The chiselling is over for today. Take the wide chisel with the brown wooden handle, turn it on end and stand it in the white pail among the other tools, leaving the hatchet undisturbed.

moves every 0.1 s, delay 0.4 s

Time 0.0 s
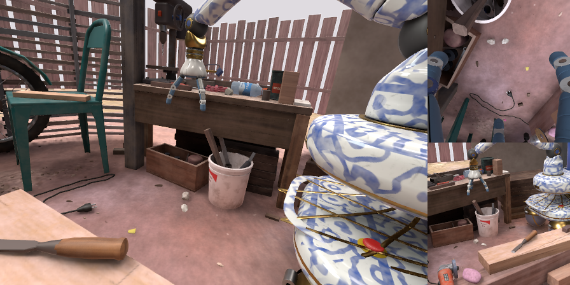C518 R483528449500600500455500411142t500418647i571541647m429541647e540431401

hold
R499500496500501500500t500506500i495497500m505497500
R498501490500502499500t500512500i490494500m510494500
R495503481501505499500t500511500i490494500m510494500
R493505470501508498500t500509499i491495499m509495499
R490506459502510497500t500506500i491495500m509495500
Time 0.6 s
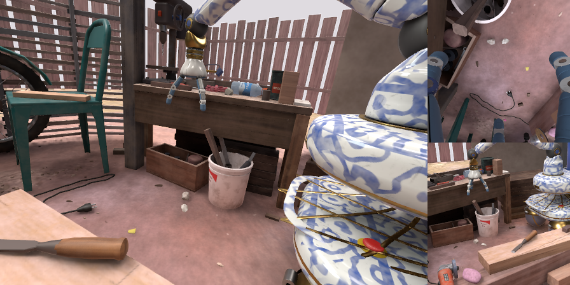C518 R483528449500600500455500411142t500418647i571541647m429541647e540431401

R489507453502512496500t500505500i490495500m510495500
R488507449502513496500t500506500i490494500m510494500
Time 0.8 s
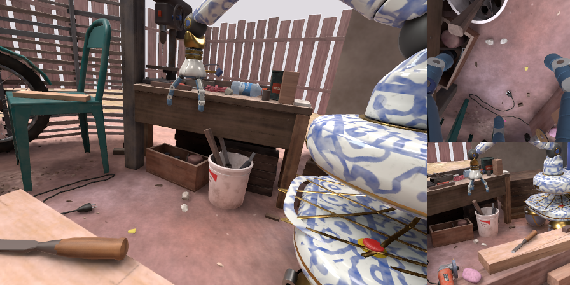C518 R482529446500600501453501412129t500427647i563536647m437536647e539431400

R487508448502513497500t500507500i490494500m510494500
R487508448501513497500t500508500i491495500m509495500
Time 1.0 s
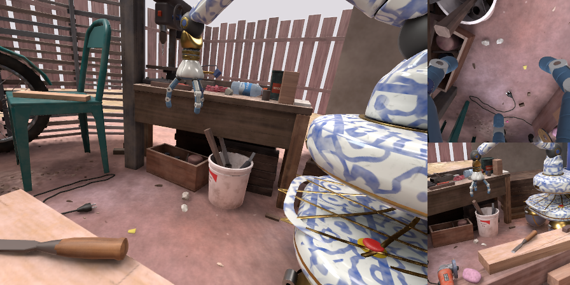C518 R481530438502600502447502415118t500432647i558533647m442533647e538429396

R488508449501513496500t500508500i496498500m504498500
R489509449502514496500t500508500i497498500m503498500
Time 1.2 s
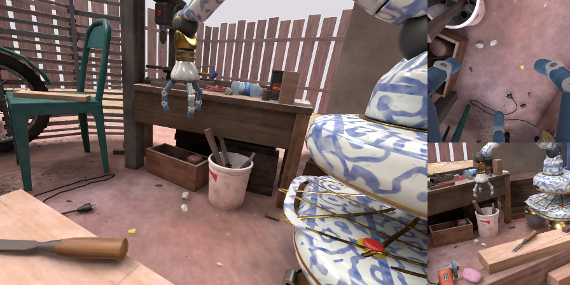C518 R479532427505600503439505421107t500435647i552530647m448530647e535427389

R488509448502514496500t500504500i500499500m500499500e487509466
R488508449501513496500t500504500i489493499m511493499e488511467
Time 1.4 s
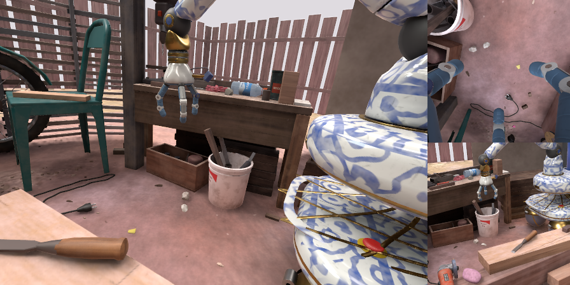C518 R476534415507600504431508428094t500440647i546527647m454527647e532427382

R487508448501513497500t500500499i499500500m501500500
R487508449502513497500t500502500i498499500m502499500
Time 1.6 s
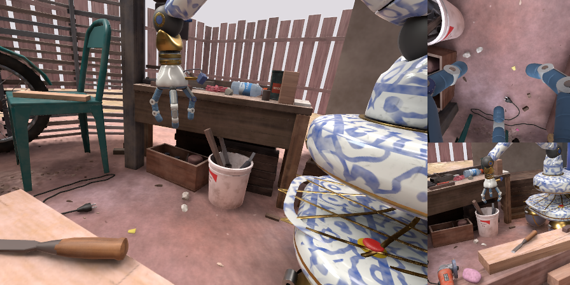C518 R474535404511599505425511435087t500445647i543525647m457525647e530428375

R487508448502513496500t500503500i504503500m496503500
R487508448501513497500
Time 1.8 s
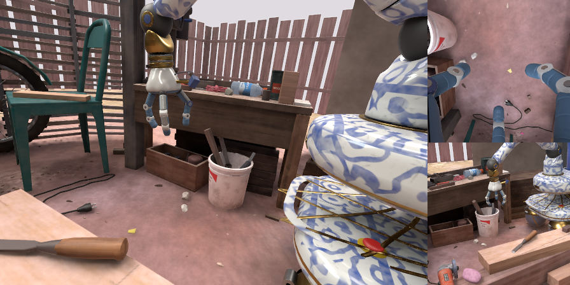C518 R473537396513599505420514442084t500448647i543524647m457524647e527429368

R487508448501513497500
R488509449502513497500
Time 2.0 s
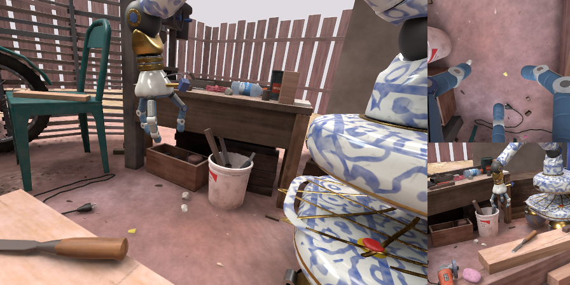C518 R470539381517599505414517452077t500449646i538522647m462522647e525432361

R488509448502514497500
R487508448501514497500
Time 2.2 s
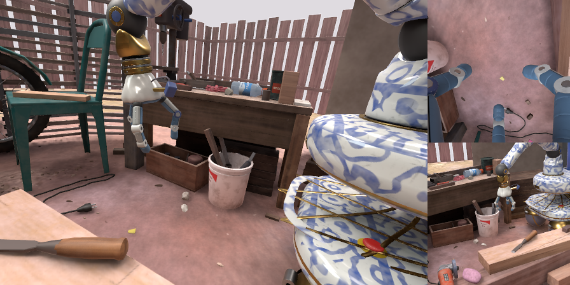C518 R468541370520598505410520461078t500451647i540523647m460523647e523436355

R487509449501513497500
R490512453501512497500
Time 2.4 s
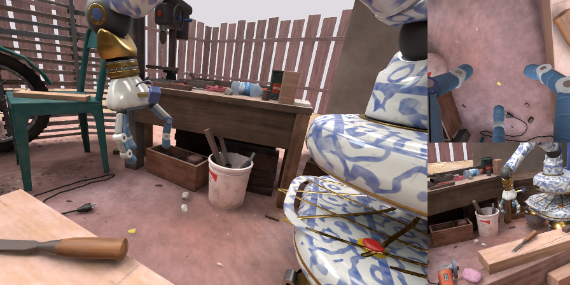C518 R466542361522597504408522468079t500452647i541524647m459524647e522440350

R492516459501511497500
R496520470501508498500
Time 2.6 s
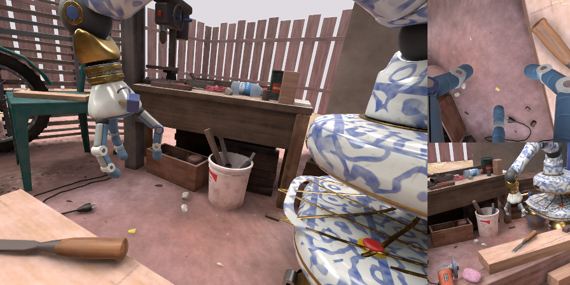C518 R463545347525597503405525481079t500452647i541524646m459524646e520446344

R499522480500505499500
R501519489
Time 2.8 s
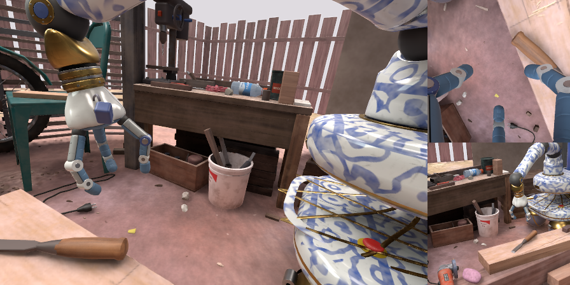C518 R461547335528596502404528491079t500452647i541524646m459524646e519453341

R502515497
R502509500
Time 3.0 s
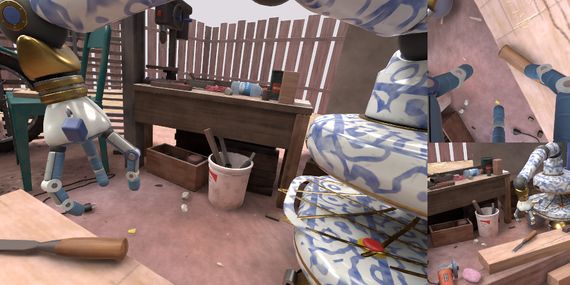C518 R460549329530595501405530497079t500452647i541524646m459524646e518463338

hold
hold
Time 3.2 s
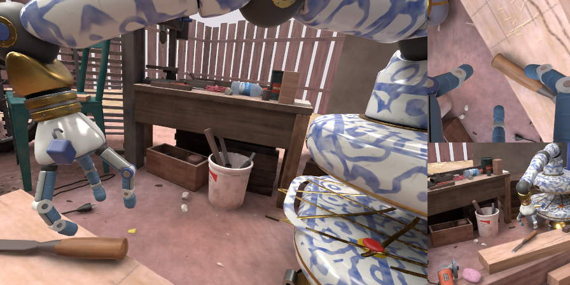C518 R461555323531595500405531502079t500452647i541524646m459524646e518470337

R500500500
R501503500t500506500i495497500m505497500
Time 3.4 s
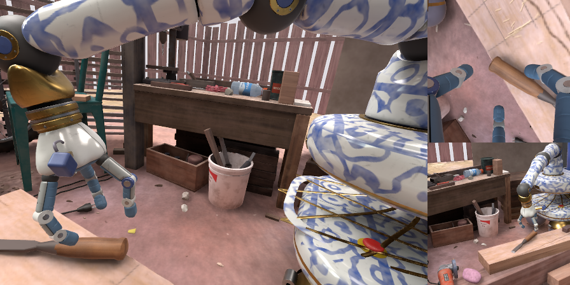C518 R461558323531595500405531501079t500452647i541524646m459524646e518472337

R502507500t500512500i490494500m510494500
R504512500t500512500i490494500m510494500
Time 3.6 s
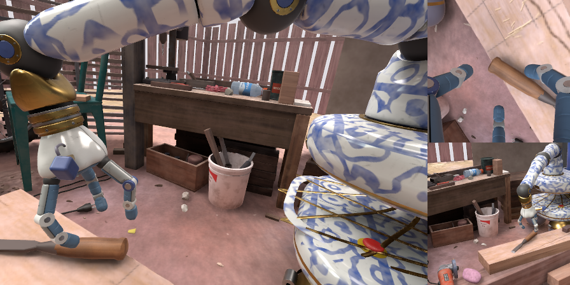C518 R461559323531595500405531501079t500452647i541524646m459524646e518472337

R506517499t500502500i497498500m503498500
R507518499t500511497i486492496m514492496
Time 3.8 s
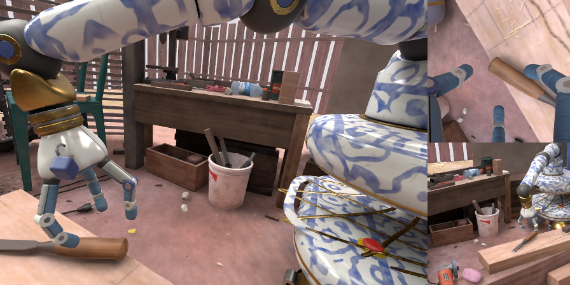C518 R461559323531595500405531501079t500452647i541524646m459524646e518472337

R506518499t500504500i496498500m504498500
R505515499t500509498i490494497m510494497
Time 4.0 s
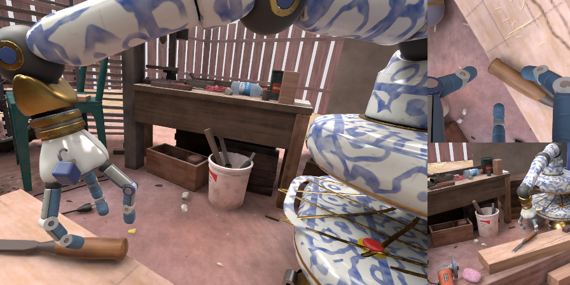C518 R462561323531595500405531501065t500460647i535521647m465521647e518473337

R504513499t500498502i503501502m497501502
R503509500t500498501
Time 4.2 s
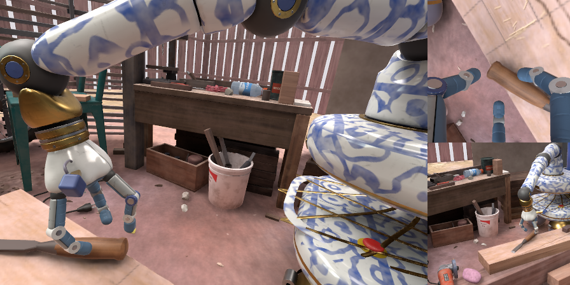C518 R463564323531595500405531501058t500463647i533519647m467519647e518473336

R502505500
hold
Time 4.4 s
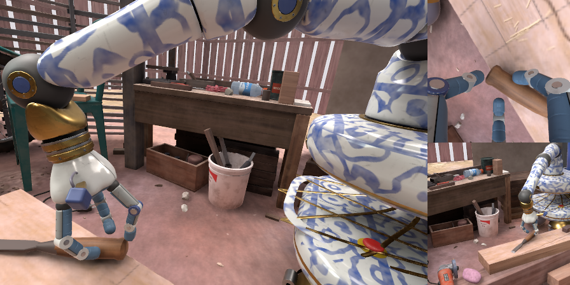C518 R464568323531595500405531501045t500469645i526515645m474515645e518474336

Rt500499500i501501500m499501500
hold
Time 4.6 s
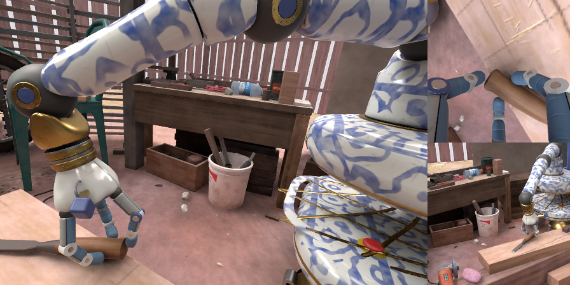C518 R466572323531595500405531501044t500469646i526515646m474515646e518475335

hold
Ri491495500m509495500
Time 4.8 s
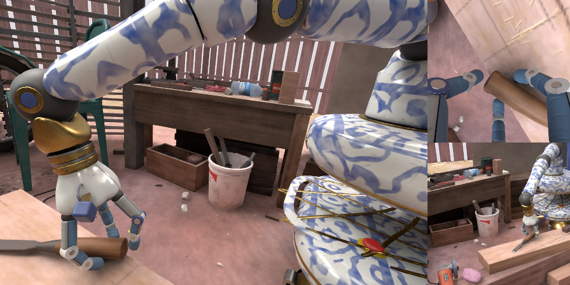C518 R466572323531595500405531501049t500467647i528516647m472516647e518476335

Ri493496502m507496502
Ri493496502m507496502
Ri493496501m507496501
Ri493496501m507496501
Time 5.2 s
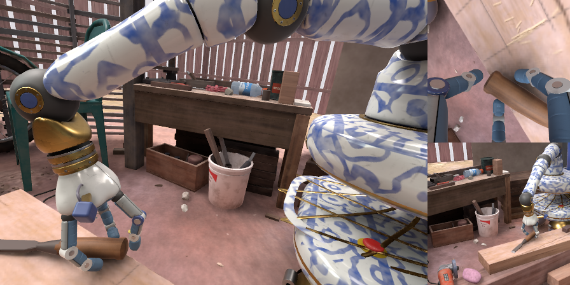C518 R466572323531595500405531501050t500467647i529517647m471516647e518476335

Ri493496501m507496501
Ri492497501m508497501
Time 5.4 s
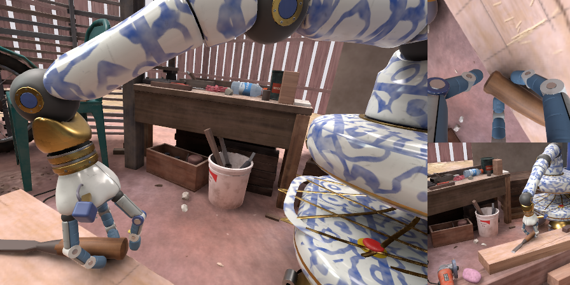C518 R466572323531595500405531501042t500467647i524513648m477513648e518476335

Ri489498499m510498499
Rm511498498
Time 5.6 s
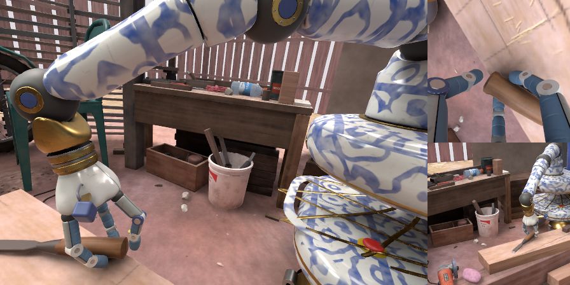C518 R466572323531595500405531501040t500467647i522512649m478512649e518476335

hold
hold
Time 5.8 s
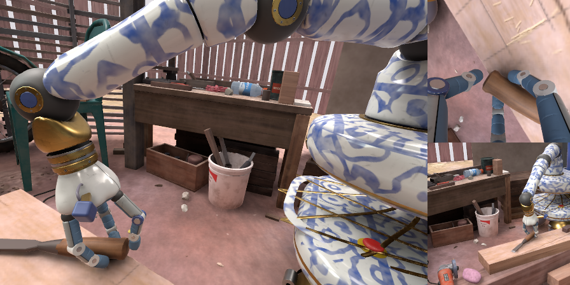C518 R466572323531595500405531501038t500467647i522511651m478511651e518476335

R500496500
R500491500
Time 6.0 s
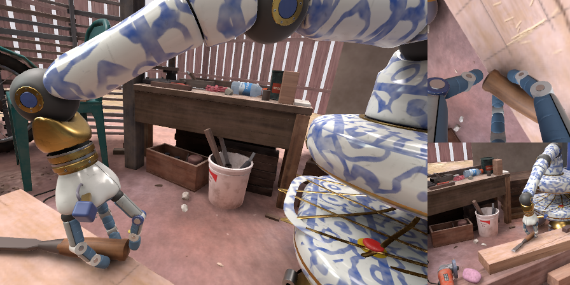C518 R466572323531595500405531501037t500467647i521510652m479510652e518476335

R500481500
R500471500
R500460500e504467494
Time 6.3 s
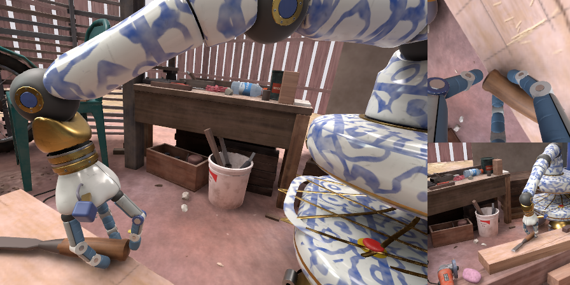C518 R466572323531595500405531501037t500467647i521510652m479510652e518476335

R500454500
R500449500
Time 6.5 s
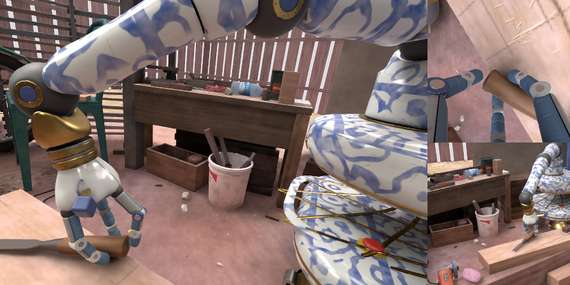C518 R466570323531595500405531501037t500467647i521511653m479510653e518474335

R500450500
R501452500
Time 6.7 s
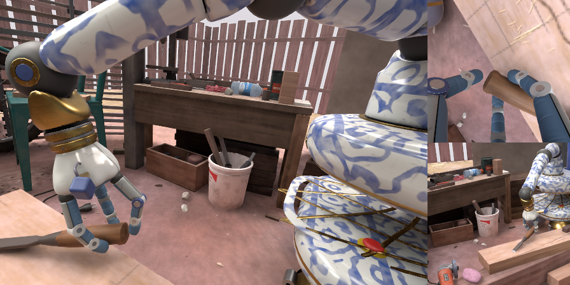C518 R466562323531595499405531501038t500467647i521511653m479510653e518468335

R501457500
R500464500
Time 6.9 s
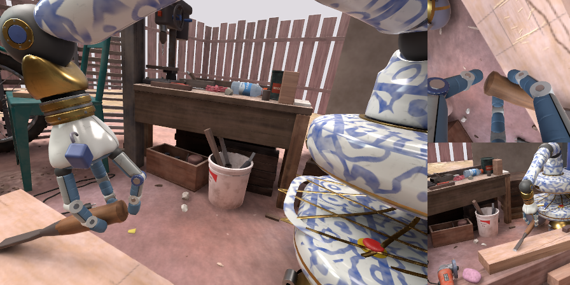C518 R466552323530595499405530501038t500467647i521511653m479510653e520460333

R500471500
R500478500
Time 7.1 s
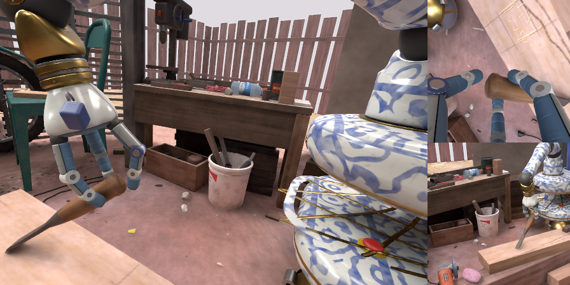C518 R466541323530595499405530501038t500467647i521511653m479510653e521452333

R500483500
R500485500
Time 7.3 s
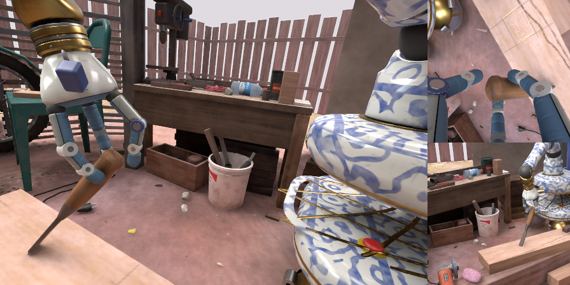C518 R466532323530595499405530501038t500467647i521511653m479510653e523447334

R500483500
R500483500
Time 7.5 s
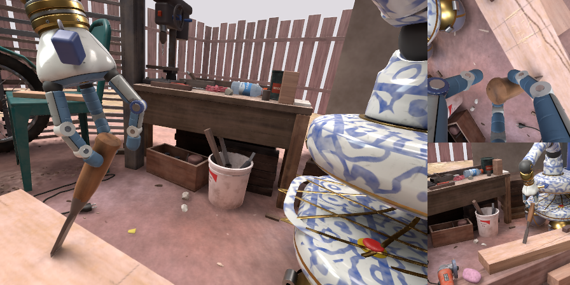C518 R466526323531595500405531501038t500467647i521511653m479510653e524444334

R500483500
R500486500
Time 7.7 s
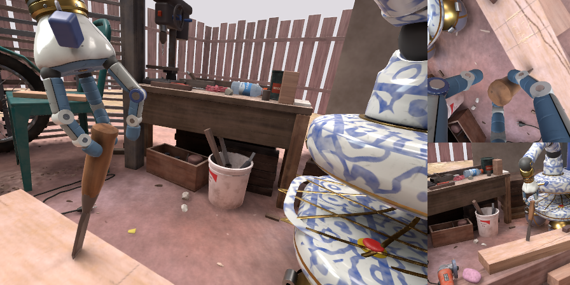C518 R466524323531595500405531501038t500467647i521511653m479510653e524442334

R500490500
R500495500
